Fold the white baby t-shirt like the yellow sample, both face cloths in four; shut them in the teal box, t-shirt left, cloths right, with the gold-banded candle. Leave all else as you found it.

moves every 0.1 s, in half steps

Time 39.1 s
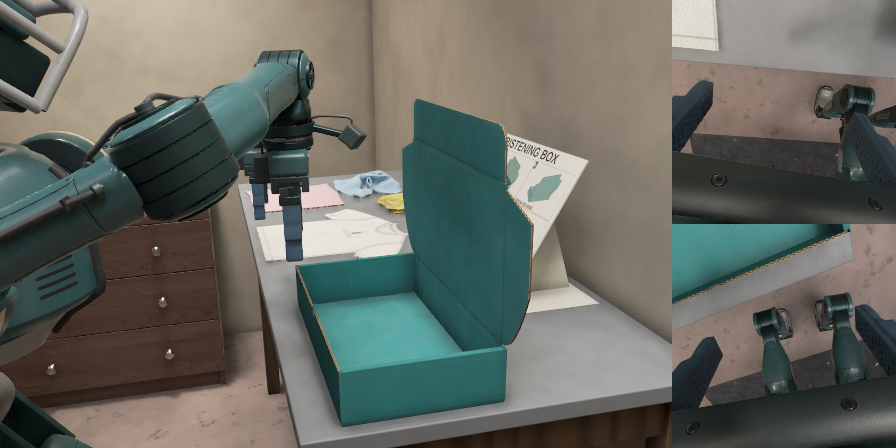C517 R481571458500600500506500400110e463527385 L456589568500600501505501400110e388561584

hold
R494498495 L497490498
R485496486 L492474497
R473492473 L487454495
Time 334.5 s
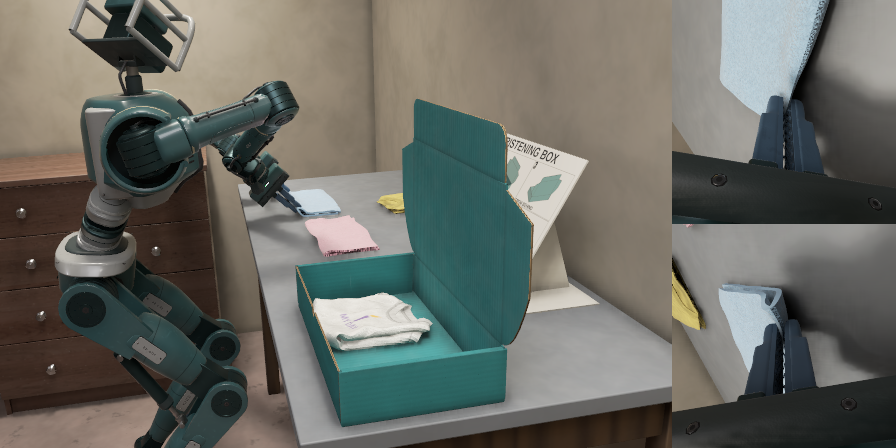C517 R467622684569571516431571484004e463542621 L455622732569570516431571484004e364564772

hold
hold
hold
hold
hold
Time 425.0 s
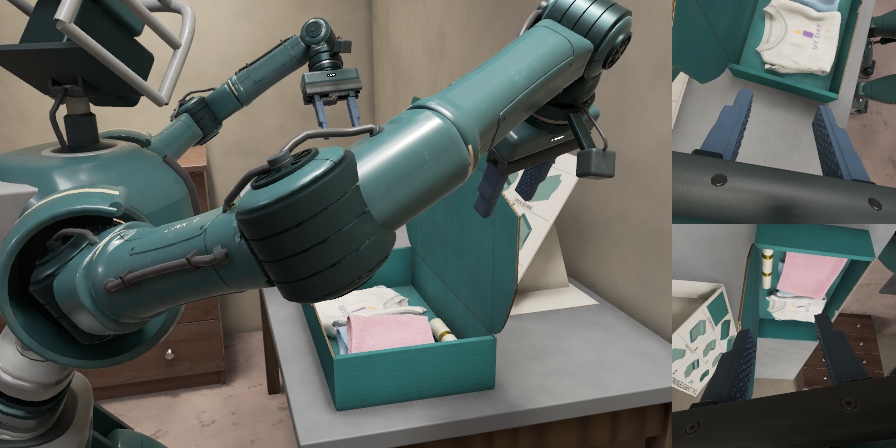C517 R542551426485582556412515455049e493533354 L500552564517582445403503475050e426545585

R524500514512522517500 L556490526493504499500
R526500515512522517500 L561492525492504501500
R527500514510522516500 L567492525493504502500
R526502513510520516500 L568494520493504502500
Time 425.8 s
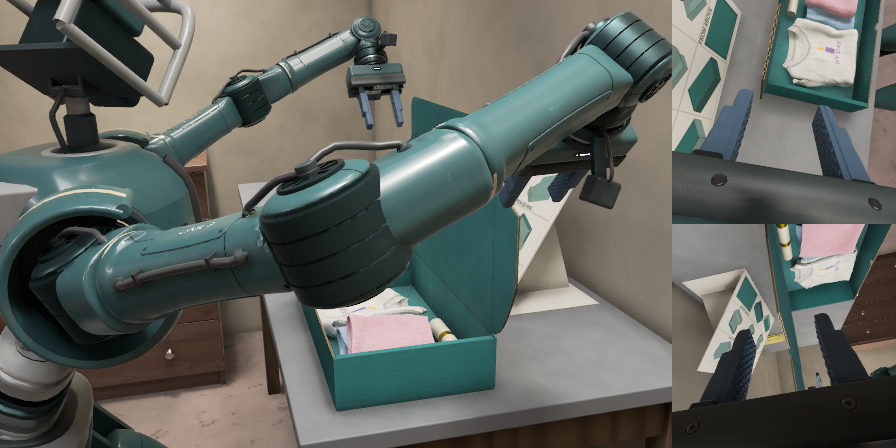C517 R550551431486571569402501479049e497536357 L520550572512577437402499480050e454534569

L509494505501498498500
hold
hold
R502500501
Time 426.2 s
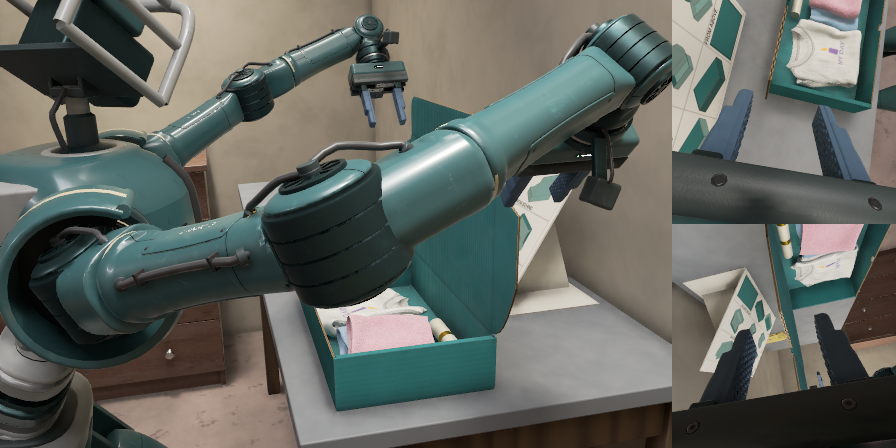C517 R551551431486571569402500480049e497536357 L521550572513577437402500479050e455532567

hold
hold
R497508508 L504508495
R496516515 L507518488
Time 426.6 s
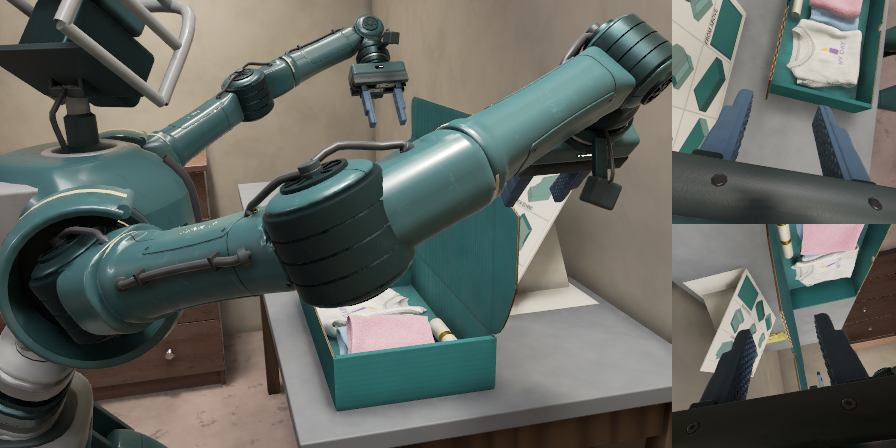C517 R551551432486571569402500480049e497536358 L522550572514577437402500479050e455532568

R496526525 L509528479
R495532532 L511534473
R492536537 L513538470
R493536535e503504502 L513540470500502500500
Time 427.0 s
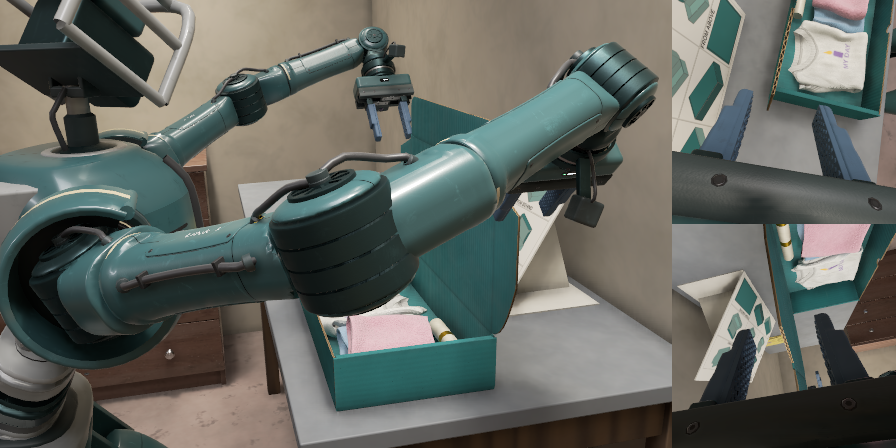C517 R549558438485571569402500480049e498538358 L524557566513577437402500479050e451535572

R494536536 L513540470
R494534536 L512538471
R495530529 L510532477
R495522519 L508524483
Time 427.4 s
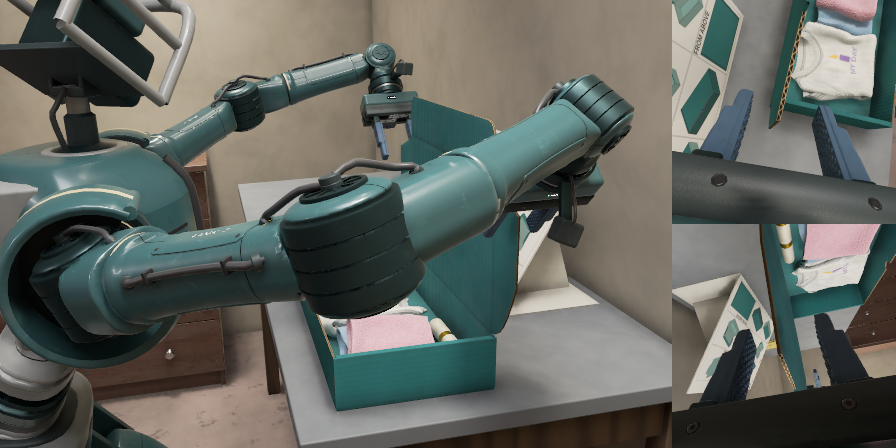C517 R548565445485571569402500479049e499539359 L526565561513577437402500480050e449538574

R497510510501502498500 L505512491
Le497494498
hold
hold
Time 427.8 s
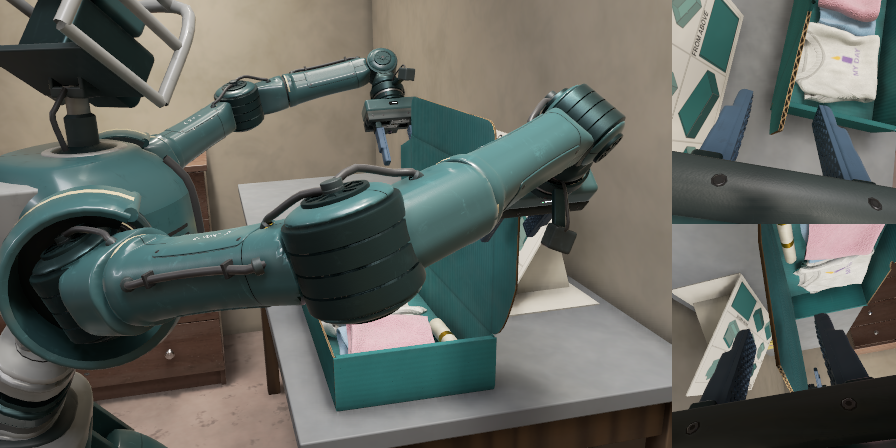C517 R548566446487571569402501480049e499540359 L527566560513577437402500480050e449537574

hold
R500500500500500500460 L500500500500500500460
L500500500500500500460
L500500500500500500460
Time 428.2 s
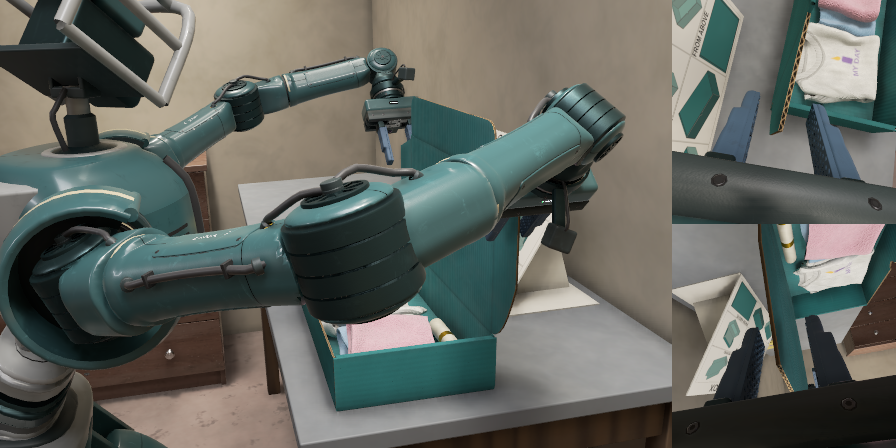C517 R548566446487571569402501480035e499539359 L527566560513577437402500480040e449537574

hold
hold
hold
hold
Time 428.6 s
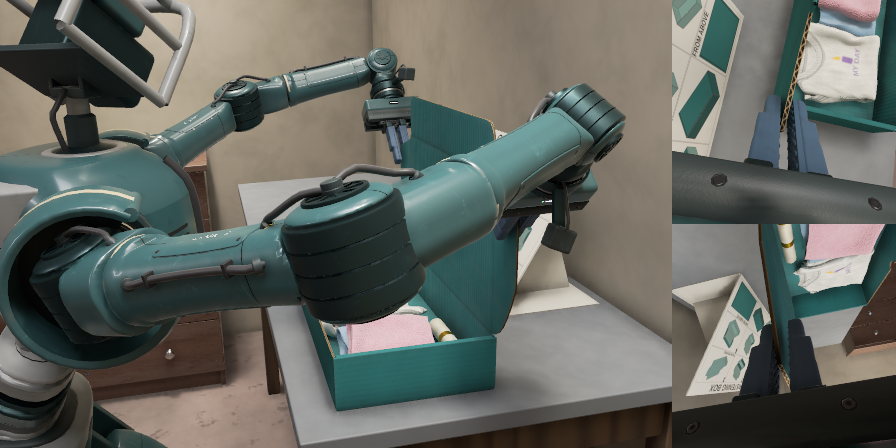C517 R548566446487571569402501480009e499540359 L527566560513577437402500480008e449537574

hold
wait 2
R496500499500514500500 L496500499500486500500
R490500500500528500500 L490500497500472500500
R486498499500536500500 L482498496500464500500
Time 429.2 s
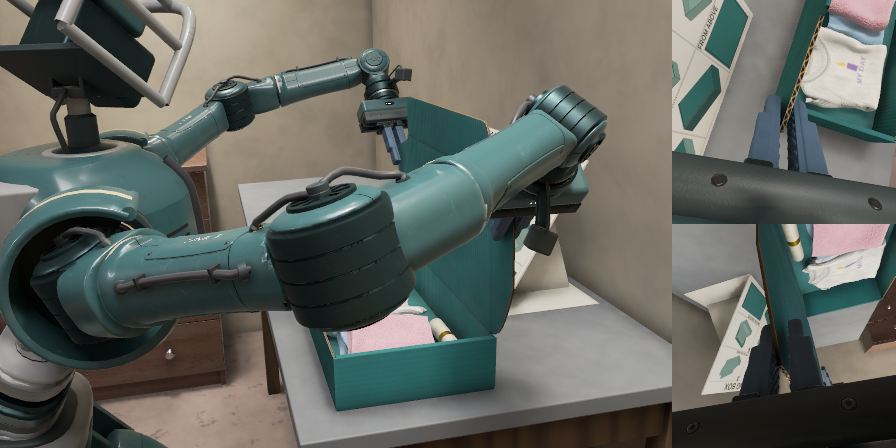C517 R546566446495571570400501493009e497539356 L526566559521577439405500468008e444538577

R486498499500536500500 L484498495498462499500
R487500500500536500500e468484470 L487498495498462499500
R486500502500536500500e470480477 L486498492498464499500
R488500503500536500500 L487498490500464500500
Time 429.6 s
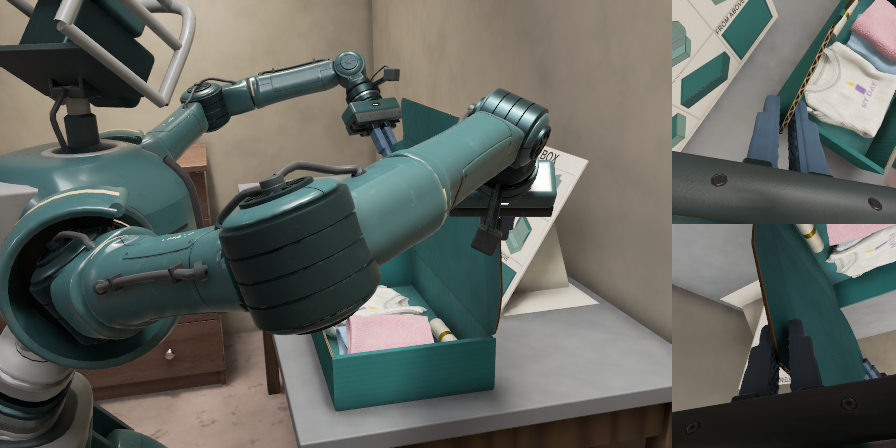C517 R544566446514571569402501519010e491536349 L523566558536577447417500444009e431538582

R486498505500536500497 L489498489500464500500
R488498506502536501508 L490498487500464500500e457496509
R488498506500538500500 L489498489498464499500
R488498509500538500500 L490498487498464499500
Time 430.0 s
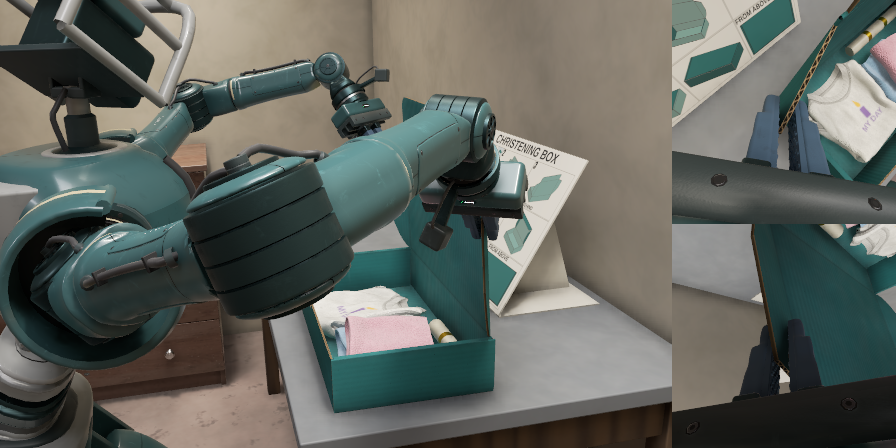C517 R541566446531571563410500544009e486532347 L520566556549577458435500424010e422538585

R488500509500536500500 L491498488500464500500
R490500510500536500500 L493498487500464500500
R490500510500538500500e491454521 L494498485500464500500
R489500511499538502500 L494498485498464499500
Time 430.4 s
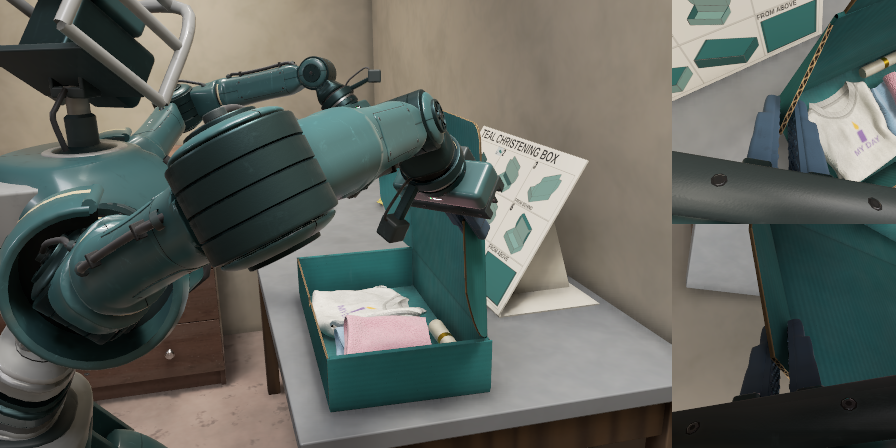C517 R539566448547571553425500566008e484525349 L519566553558577472456500410009e416539586

R490500510499534502500 L494496485498466499500
R495500506500522500500 L497498490500478500500
hold
hold
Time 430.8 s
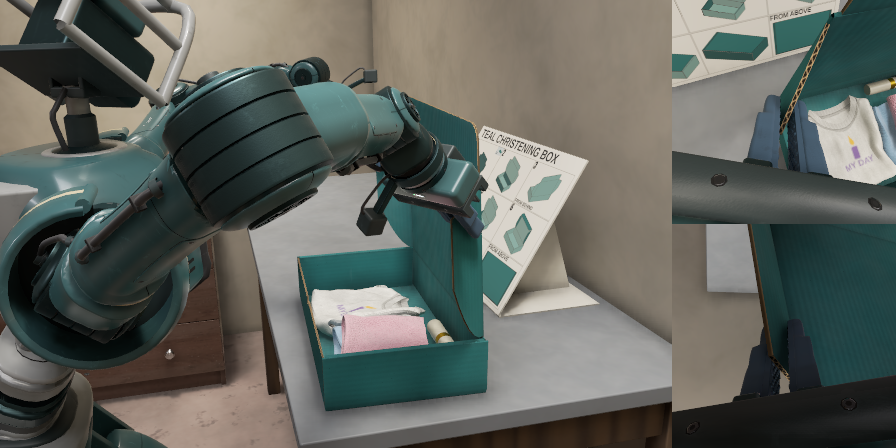C517 R538566449553571547434500575008e483520353 L518566551561576480469500405009e415538585

L501498498500500500500
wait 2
R498500506497516500500 L498500493500488500500
R494500511496530499500 L495500486502474501500e499480494
R492500514497536498500e515472545 L495498483500466500500
